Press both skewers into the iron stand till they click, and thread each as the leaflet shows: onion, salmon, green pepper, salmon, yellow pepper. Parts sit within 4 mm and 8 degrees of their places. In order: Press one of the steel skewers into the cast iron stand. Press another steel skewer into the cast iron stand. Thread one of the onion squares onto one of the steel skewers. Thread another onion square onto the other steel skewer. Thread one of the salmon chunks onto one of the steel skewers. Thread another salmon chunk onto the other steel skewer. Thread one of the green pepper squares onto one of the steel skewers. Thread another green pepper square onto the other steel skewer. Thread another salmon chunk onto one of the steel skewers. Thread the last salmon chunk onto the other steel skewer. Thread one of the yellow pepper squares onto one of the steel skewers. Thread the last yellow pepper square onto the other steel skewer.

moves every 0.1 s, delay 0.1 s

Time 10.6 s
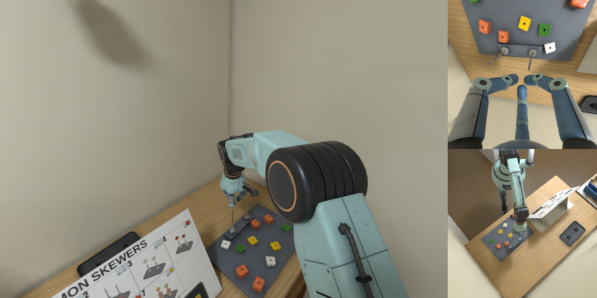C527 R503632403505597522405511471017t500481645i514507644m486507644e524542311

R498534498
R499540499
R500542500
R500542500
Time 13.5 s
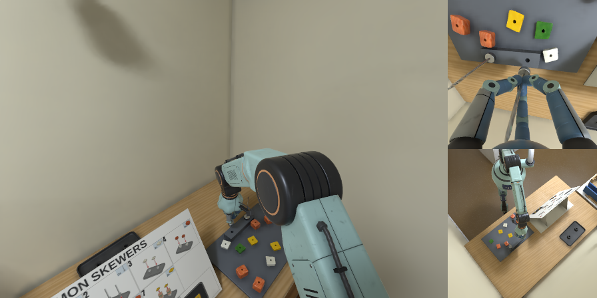C527 R500651403504597522406511468000t500491647i506503646m493503646e521549316

R463462505500489501500
R463462505500489501500
R463463505500489502500
R462464505501489502500
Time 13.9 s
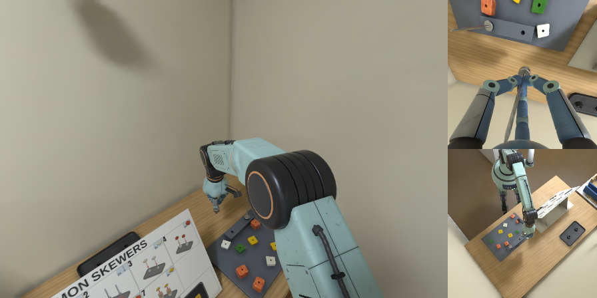C527 R485634405499597523412510454000t500491647i506503646m493503646e517548314

R461466504501489501500
R458469501501488501500
R454478496501487502500
R451488490501486502500
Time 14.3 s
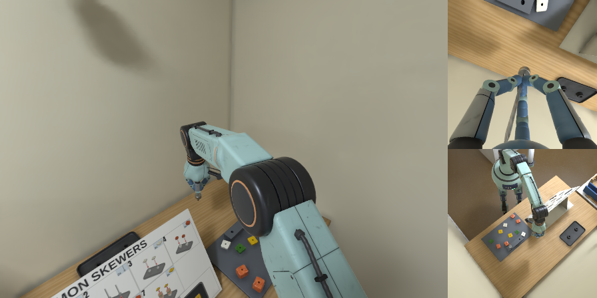C527 R467620406494597523421509440000t500491647i506503646m493503646e511552314

R452501484502487502500
R454512480502488502500
R457518478502489502500
R458522477502489501500
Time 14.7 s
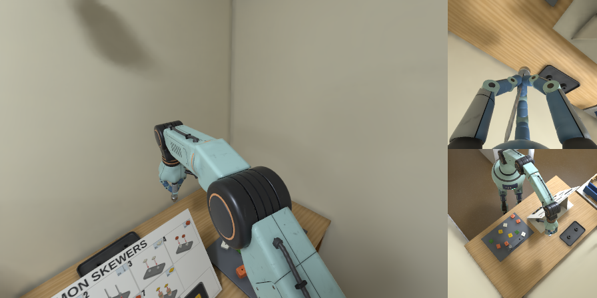C527 R446619400487596523434509426000t500491647i506503646m493503646e502555313

R459523477502489501500
R459523477502489502500
R459524476502489502500
R459523476502490502500
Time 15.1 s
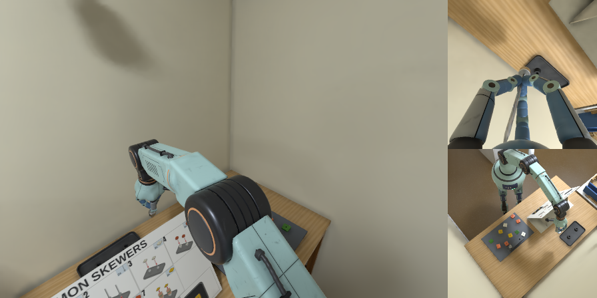C527 R427629389482595524447511416000t500491647i506503646m493503646e494558309

R459524476503490501500
R459523477503489501500
R458523476503489502500
R459523477503490502500
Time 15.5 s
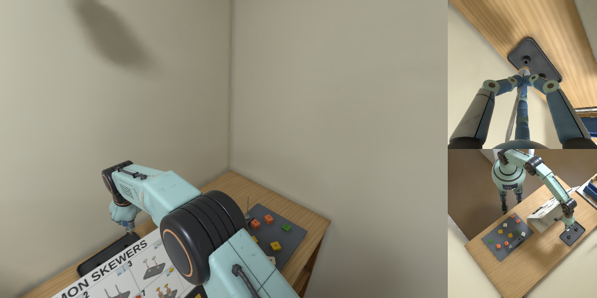C527 R409639379477594524461513409000t500491647i506503646m494503646e485563305

R459523477503490501500
R460523477503490501500
R468518481503492502500
R477513486502494502500
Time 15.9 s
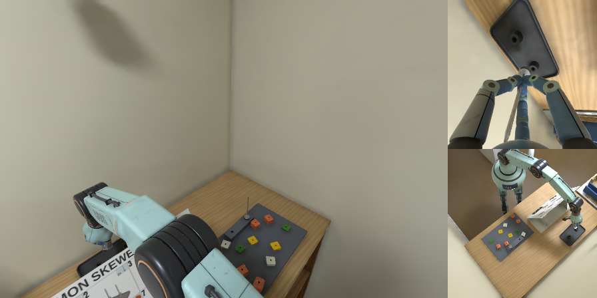C527 R391649369472593524475517405000t500491647i506503646m494503646e476574302

R488506494501496501500
R496502498
hold
hold
